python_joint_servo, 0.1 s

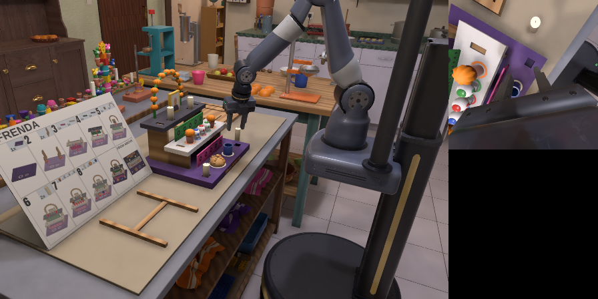R joints -21 32 105 -17 39 78, 448 102 119, 15 -14 -98, -70 -72 -1, 45. Torso joints 502. Base. Camera -2 1199 595, 37 -82 -44, -90 -43 4
arm.servo_j([-0.360, 0.558, 1.824, -0.298, 0.684, 1.357])
arm.gripper.move(0.045)
torso.move(0.502)
base.move(0.000, 0.000, 0.000)

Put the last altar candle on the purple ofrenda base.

arm.servo_j([-0.188, 0.560, 1.793, -0.164, 0.720, 1.080])
arm.gripper.move(0.038)
